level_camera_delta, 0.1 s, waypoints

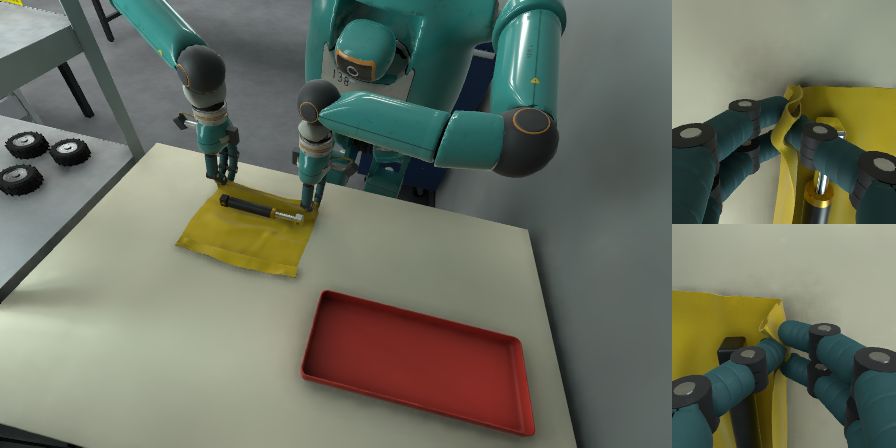R -189 505 526, 0 100 0, 23 0 97, 0, tips 0 -8 146, 12 5 147, -12 4 147. L 4 513 473, -1 100 -1, -24 -1 -97, 0, tips 0 7 146, 12 -4 147, -12 -5 147. Base. Camera 552, 9 77 63, 99 -11 0

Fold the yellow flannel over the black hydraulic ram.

R490490470t500515493i500490495m500487494 L495490475500499500500t500485493i500512494m500511495 B500501500
